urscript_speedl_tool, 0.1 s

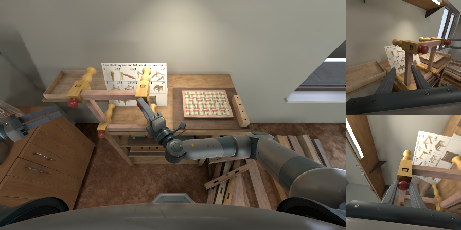R -138 469 395, -57 -5 82, -5 100 3, 38. L -556 521 391, 61 24 75, 79 -16 -59, 54. Base. Head 0 54. Camera 794, 0 81 58, 100 0 0

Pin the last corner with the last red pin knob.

speedl(in_tool([0.003, 0.003, 0.002, 0.00, 0.00, 0.00]), a=5) # right
rq_move(140) # right
speedl(in_tool([0.000, 0.000, 0.000, 0.00, 0.00, 0.00]), a=5) # left
rq_move(148) # left
set_base([0.000, 0.000, 0.00])
set_head([0.00, 0.00])
